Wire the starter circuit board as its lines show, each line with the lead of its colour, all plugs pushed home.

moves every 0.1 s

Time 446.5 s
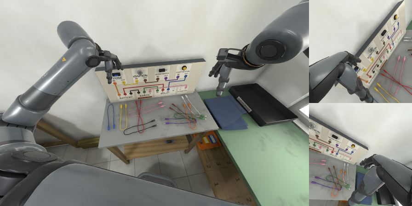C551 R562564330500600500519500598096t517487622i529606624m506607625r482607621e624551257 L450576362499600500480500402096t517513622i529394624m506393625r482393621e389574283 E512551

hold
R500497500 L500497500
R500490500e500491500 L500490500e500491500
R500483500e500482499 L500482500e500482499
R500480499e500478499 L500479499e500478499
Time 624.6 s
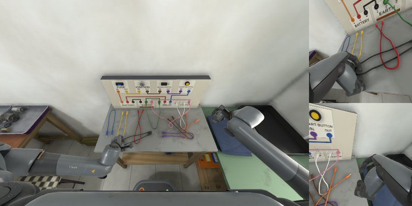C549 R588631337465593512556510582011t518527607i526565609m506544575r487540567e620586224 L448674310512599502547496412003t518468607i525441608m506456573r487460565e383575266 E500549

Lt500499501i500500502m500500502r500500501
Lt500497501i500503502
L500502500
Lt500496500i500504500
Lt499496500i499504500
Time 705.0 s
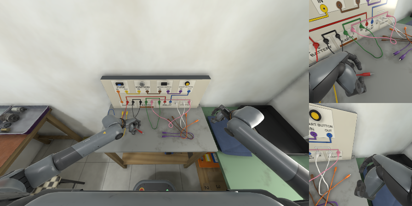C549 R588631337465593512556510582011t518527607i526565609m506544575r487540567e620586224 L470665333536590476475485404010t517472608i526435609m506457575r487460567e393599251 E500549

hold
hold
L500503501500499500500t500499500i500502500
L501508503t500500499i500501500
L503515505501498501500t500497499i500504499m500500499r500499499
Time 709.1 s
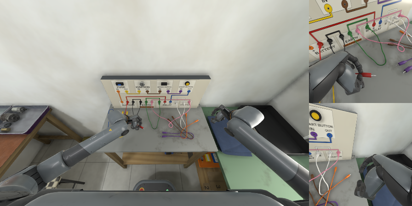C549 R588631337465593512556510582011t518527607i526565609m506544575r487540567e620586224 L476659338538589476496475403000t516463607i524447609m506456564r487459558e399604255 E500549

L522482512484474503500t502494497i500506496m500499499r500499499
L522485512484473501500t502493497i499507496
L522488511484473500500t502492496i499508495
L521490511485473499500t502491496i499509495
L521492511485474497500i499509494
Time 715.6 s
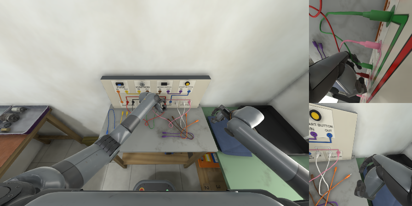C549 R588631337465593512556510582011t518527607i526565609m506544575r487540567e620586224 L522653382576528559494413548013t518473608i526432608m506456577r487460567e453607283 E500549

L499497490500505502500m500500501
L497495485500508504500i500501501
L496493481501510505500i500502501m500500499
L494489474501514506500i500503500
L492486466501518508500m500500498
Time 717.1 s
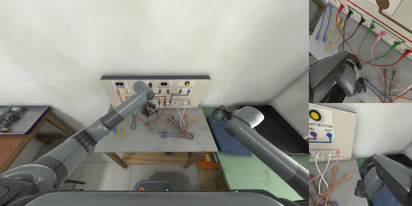C549 R588631337465593512556510582011t518527607i526565609m506544575r487540567e620586224 L499640351569567474566426486011t517473608i526435609m506457574r487460567e428601287 E500549

L458504509510527508500
L457505508511527507500
L457505508511527506500e469486496
L456505508512527506500
L456504508512528505500
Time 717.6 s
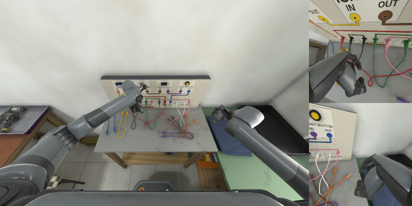C549 R588631337465593512556510582011t518527607i526565609m506544575r487540567e620586224 L474643355541582460555443439011t517473608i526435609m506457575r487460567e412593286 E500549

L456505508512528504500
L456505508513527503500
L456504508513527502500
L456505507513528501500
L456506507514528500500
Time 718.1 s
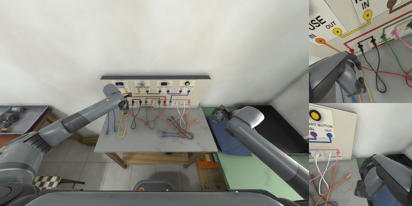C549 R588631337465593512556510582011t518527607i526565609m506544575r487540567e620586224 L448646359515593466515464408011t517473608i526435609m506457575r487460567e396587276 E500549

L455510508514527498500
L455514508513527498500e480486481
L456518507513527497500
L457520508512525496500
L465523507510520497500
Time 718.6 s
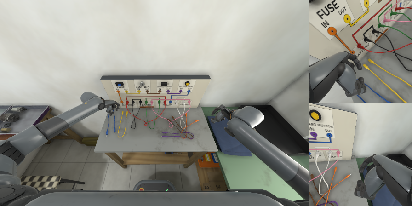C549 R588631337465593512556510582011t518527607i526565609m506544575r487540567e620586224 L424655364507598484465488407011t517473608i526435609m506457575r487460567e387581267 E500549

L475524506508514498500
L487523504504508498500
L496518503
L500510502501501501500
L501503500
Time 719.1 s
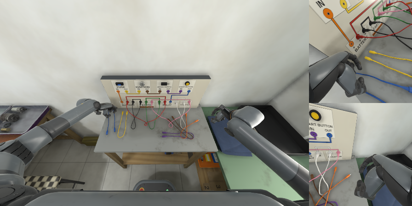C549 R588631337465593512556510582011t518527607i526565609m506544575r487540567e620586224 L417665367508599491452496412011t517473608i526435609m506457575r487460567e389585268 E500549

L500500499500500500500
hold
hold
L501503502t500497500i500503500
L502508504500501500500t500499500i500501500
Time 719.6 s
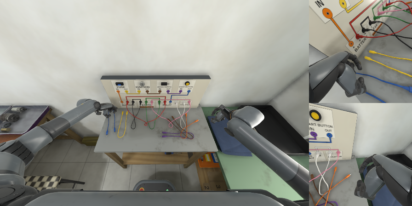C549 R588631337465593512556510582011t518527607i526565609m506544575r487540567e620586224 L417666367508599491452496412010t517473608i526435609m506457575r487460567e390585269 E500549

L503515506t501496498i500504498m500500498r500500498
L503520507500501500500t500497500i500502500m500499500r500500499
L502517504t500498499i500503499m500500499
L501510502t500501501i500501501m500500501r500500501
L500505500t500501500i500501500
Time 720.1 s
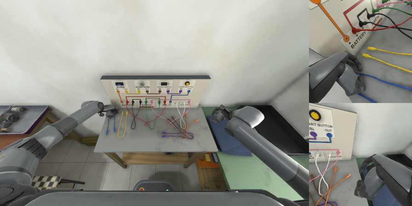C549 R588631337465593512556510582011t518527607i526565609m506544575r487540567e620586224 L418673369508599490451496413005t518469607i525440608m506456574r487460566e395589273 E500549

L499503499t501496499i500504499m500500498r500500498
L499504499t501492497i500507497m500500497r500500497
Lt501492497
Lt500496499i500502499m500500497r500500497
Lt499499501i500500501m500500497r500500497
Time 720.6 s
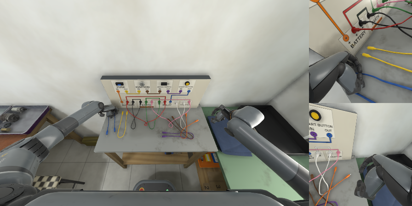C549 R588631337465593512556510582011t518527607i526565609m506544575r487540567e620586224 L418674370508599491451496413000t519462604i525446605m506456572r487460563e396590273 E500549

Lt499503503i500498503m500500497
Li500498503m500500497r500499498
Lt499501501i500500501m500500499r500499499
Lt500497500i500503500m500500498r500499499
Lm500500498r500499498
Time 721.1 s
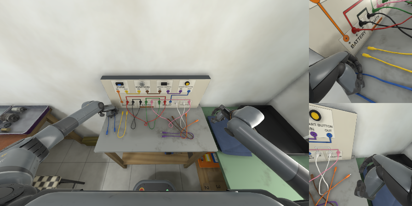C549 R588631337465593512556510582011t518527607i526565609m506544575r487540567e620586224 L418674370508599491451496413000t518462605i525447606m506456567r487459560e396589273 E500549

Li500503500m500500497
Lt500497499i500503499r500499498
Lm500499498r500499498
Lt500496499i500503499
Lm500499499
hold
Li500504499m500500499
hold
L500504498
hold
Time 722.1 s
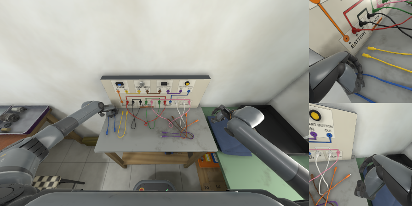C549 R588631337465593512556510582011t518527607i526565609m506544575r487540567e620586224 L418674370508599491451496413000t518462606i524448607m506455563r486457557e395589273 E500549

L500503498
L500500498
L500496497t500495498
L499489497
L500482497
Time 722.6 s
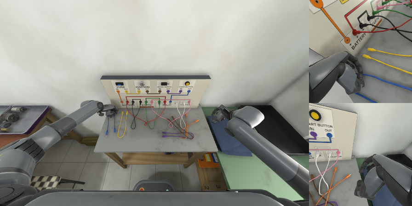C549 R588631337465593512556510582011t518527607i526565609m506544575r487540567e620586224 L418670368508599490451496413000t518462607i524448608m506455563r486457557e394588271 E500549

L500474495t500497499i500503499
L501468494t500498500i500501500m500500501
L502462494i500502499m500500502r500501501e483478491
L504458495t500497499
L505455494t500496498i500503498r500500501
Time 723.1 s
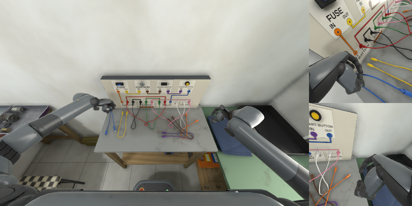C549 R588631337465593512556510582011t518527607i526565609m506544575r487540567e620586224 L419651366508599491451496413000t518461607i524448608m506455565r487458558e385579266 E500549

L507457491i500504498r500499500
L508456489t500495498m500500499r500499499
L508457488t500494497i499505497
L508458488
L508458489m500500499
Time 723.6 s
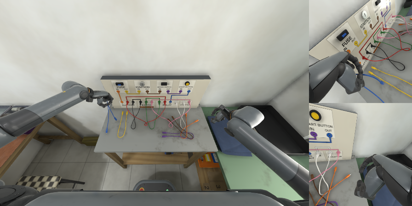C549 R588631337465593512556510582011t518527607i526565609m506544575r487540567e620586224 L424627359508599491451496413000t518461607i524448608m506455564r486457557e379566260 E500549

L508457489499501500500
L508457489
L507461491
L505467493
L503473496t500495498
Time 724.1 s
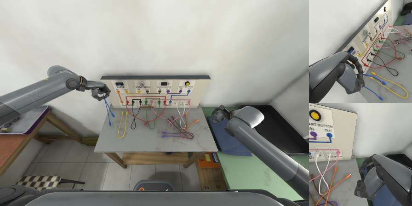C549 R588631337465593512556510582011t518527607i526565609m506544575r487540567e620586224 L427605355507599491450495413000t518461607i524448608m506455564r486457557e376555256 E500549

L501481499t500497499i500503499
L500490500t500498499i500502499m500500502r500501501
Lr500501502
Lm500501503
Lr500500502
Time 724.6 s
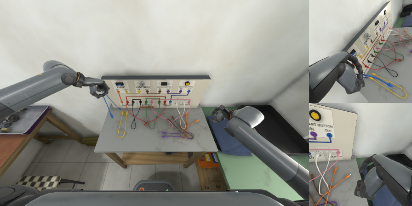C549 R588631337465593512556510582011t518527607i526565609m506544575r487540567e620586224 L428602354507599490450495413000t518461608i524448609m506456566r487458559e376552256 E500549

hold
Lt500497499m500500501
hold
hold
Li500503499
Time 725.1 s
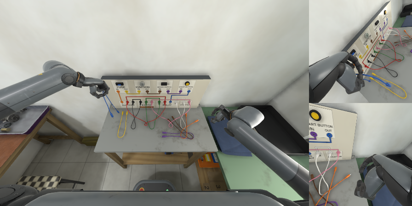C549 R588631337465593512556510582011t518527607i526565609m506544575r487540567e620586224 L428602354507599490450495413000t518461608i524448609m506456567r487458560e376553256 E500549

hold
hold
hold
hold
hold
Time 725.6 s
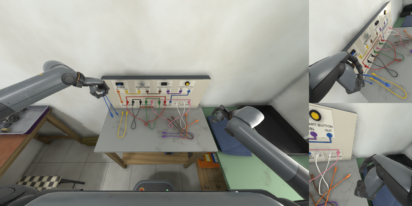C549 R588631337465593512556510582011t518527607i526565609m506544575r487540567e620586224 L428602354507599490450495413000t518461608i524448609m506456567r487458560e376553256 E500549

hold
hold
hold
hold
hold
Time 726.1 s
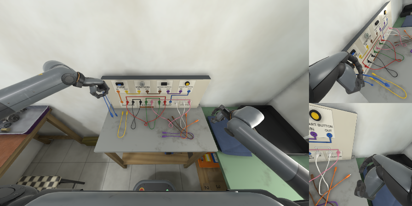C549 R588631337465593512556510582011t518527607i526565609m506544575r487540567e620586224 L428602354507599490450495413000t518461608i524448609m506456567r487458560e376553256 E500549

hold
hold
hold
hold
hold
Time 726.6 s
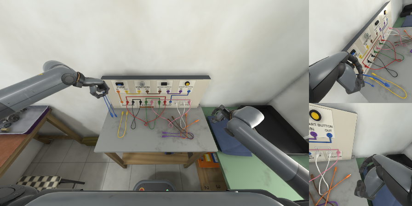C549 R588631337465593512556510582011t518527607i526565609m506544575r487540567e620586224 L428602354507599490450495413000t518461608i524448609m506456567r487458560e376553256 E500549

hold
hold
hold
hold
hold
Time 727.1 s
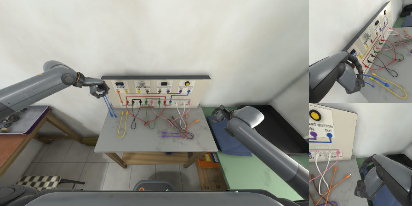C549 R588631337465593512556510582011t518527607i526565609m506544575r487540567e620586224 L428602354507599490450495413000t518461608i524448609m506456567r487458560e376553256 E500549

hold
hold
hold
hold
hold
L504497498500503500500e500496501
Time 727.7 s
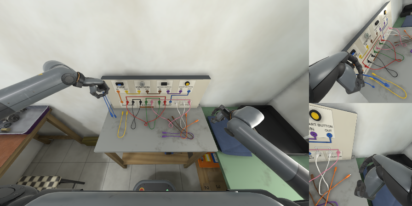C549 R588631337465593512556510582011t518527607i526565609m506544575r487540567e620586224 L428602354507599490450495413000t518461608i524448609m506456567r487458560e376553256 E500549

L509494495499507499500
L514491492498511498500
L519489489497514498500
L525488486497518498500
L529489484496522498500
